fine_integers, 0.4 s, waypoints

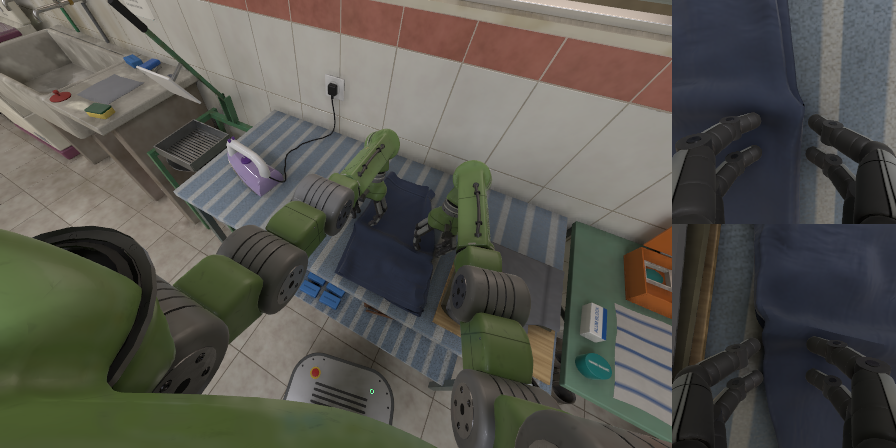R 545 -155 852, -26 11 -96, 7 99 9, 44, tips 19 -30 147, 18 30 147, -18 30 147, -18 -31 147. L 604 61 851, -27 3 -96, 25 97 -4, 45, tips 18 31 146, 18 -31 146, -18 -31 146, -18 31 146. Base. Camera 104 19 1545, 53 15 -83, 27 -96 0
54466,-15450,85228,-811,-28751,-1500,4433,1869,-3032,14689,1842,3001,14681,-1842,3035,14689,-1842,-3061,14653,60406,6110,85138,-3754,-28380,17,4524,1839,3066,14636,1842,-3058,14637,-1842,-3057,14621,-1842,3116,14602,0,0,0

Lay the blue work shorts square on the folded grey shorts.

54276,-15705,84314,-877,-28919,-929,4459,1869,-3041,14687,1842,2996,14678,-1842,3067,14711,-1842,-3050,14659,60163,6148,84472,-3761,-28842,-359,4548,1839,3075,14634,1842,-3077,14635,-1842,-3091,14627,-1842,3190,14617,0,-22,1
